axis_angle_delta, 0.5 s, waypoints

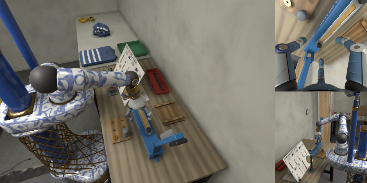R 455 -260 941, 15 -9 -99, 98 13 14, 89, tips 0 -53 147, 45 26 147, -45 26 147. Base. Camera 294 -781 1642, 20 70 -69, 95 -30 -2

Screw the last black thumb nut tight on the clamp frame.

position: -1.3 1.8 1.8; rotation: -0.19 0.06 0.98 54.9; gripper: 8.9; thumb: 0.0 0.0 0.0; index: 0.0 0.0 0.0; middle: 0.0 0.1 0.0
base: 0.0 0.0 0.0
